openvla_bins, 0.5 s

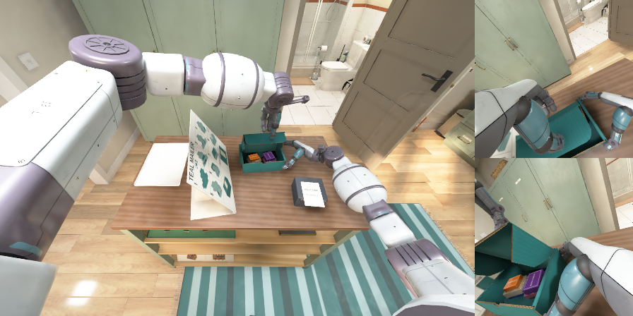R 229 -12 913, -86 39 32, -8 -72 69, 119, tips 21 -21 146, 30 142 146, 5 141 148. L 148 -120 785, 2 79 62, 12 61 -78, 55, tips 21 -20 153, 30 -95 154, 5 -96 155. Base. Head 0 47. Camera 1547, 0 -68 -73

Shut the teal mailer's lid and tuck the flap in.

128 128 128 128 128 128 255 129 128 128 128 128 128 128 128 128 130 150 132 144 127 131 118 128 128 128 128 128 128 128 128 128 128 128 128 128 128
